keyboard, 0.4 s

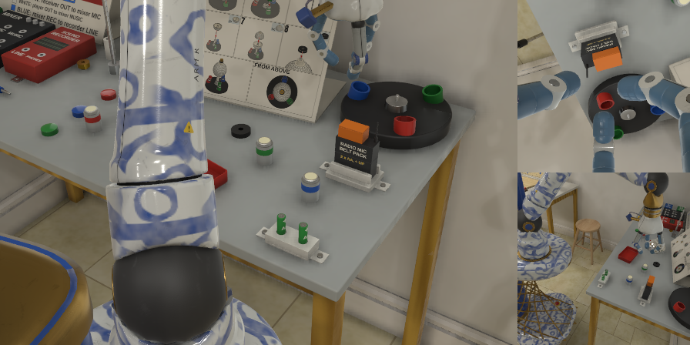R 130 467 930, 4 99 15, -20 -14 97, 32, tips 0 -29 145, 18 10 144, -18 10 144. Base. Camera 1507, -1 59 81, 100 1 0

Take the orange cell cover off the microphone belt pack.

> f60 w40 i6 e12 l1 z13 thumb 0 1 1 index 2 1 0 middle -2 2 0
